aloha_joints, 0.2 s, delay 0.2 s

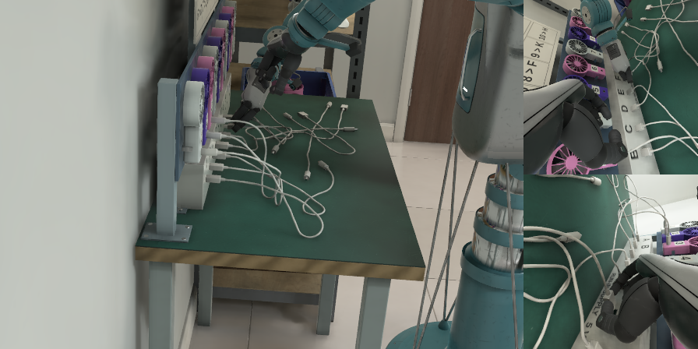R joints 90 10 -131 57 3 15 46, 624 -23 40, 54 8 -84, -14 99 0, 5, tips 18 33 106, 18 61 108, 7 46 62. L joints 114 48 -123 118 49 -38 28, 523 169 190, 33 21 -92, -53 85 0, 11, tips 17 -28 106, 18 -65 108, 6 -44 74. Torso joints 291. Base. Camera 309 1539 605, 14 -91 -39, -98 -18 6
[1.990, 0.833, -2.144, 2.053, 0.850, -0.659, 0.488, 0.12, 0.017, -0.028, 0.106, 0.018, -0.065, 0.108, 0.006, -0.044, 0.074, 1.577, 0.173, -2.291, 0.998, 0.061, 0.254, 0.802, 0.05, 0.018, 0.033, 0.106, 0.018, 0.061, 0.108, 0.007, 0.046, 0.062, 0.291, 0.000, 0.000, 0.000]

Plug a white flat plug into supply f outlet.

[1.990, 0.834, -2.144, 2.053, 0.850, -0.658, 0.487, 0.12, 0.017, -0.028, 0.106, 0.017, -0.066, 0.108, 0.006, -0.044, 0.073, 1.532, 0.193, -2.220, 0.970, 0.026, 0.269, 0.707, 0.00, 0.018, 0.042, 0.101, 0.019, 0.051, 0.102, 0.007, 0.046, 0.062, 0.291, 0.000, 0.000, 0.000]
